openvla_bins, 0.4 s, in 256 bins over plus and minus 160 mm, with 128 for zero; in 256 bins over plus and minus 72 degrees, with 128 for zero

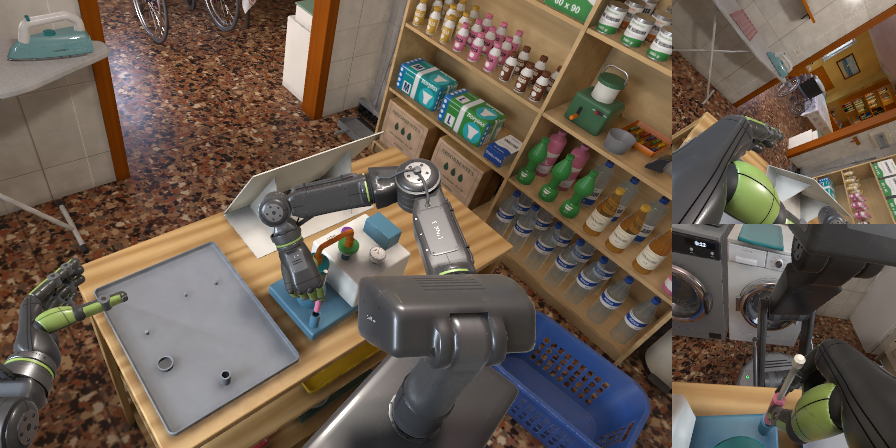R -38 155 1116, 21 60 77, 29 72 -63, 1, tips 16 36 124, 16 59 125, 6 45 63, -10 42 56, -22 42 51. L -352 85 729, 59 -51 62, 81 32 -50, 96, tips 15 12 123, 21 -106 124, 4 -106 125, -13 -107 122, -28 -104 102. Base. Camera 1060, 15 -69 -71

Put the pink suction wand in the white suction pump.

126 133 130 127 129 127 0 128 128 128 128 128 128 128 128 128 128 128 128 128 128 128 128 128 128 128 128 128 255 128 128 128 128 128 128 128 128 128 128 128 128 128 128 128 128 128 128
